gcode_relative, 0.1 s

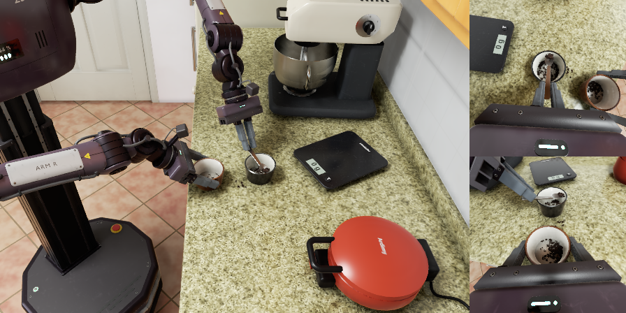R 452 226 35, 43 66 -62, 84 -54 0, 83. L 489 348 69, 53 -18 -82, -33 -95 0, 11. Camera 962 -299 762, -46 57 -68, 77 64 2

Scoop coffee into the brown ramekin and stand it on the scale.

T1 G91 G1 X0.0 Y0.1 Z0.0 A0.0 B0.0 C0.0 S70.0
T2 G91 G1 X-4.1 Y-0.1 Z2.3 A-0.7 B-2.1 C-0.9 S0.2
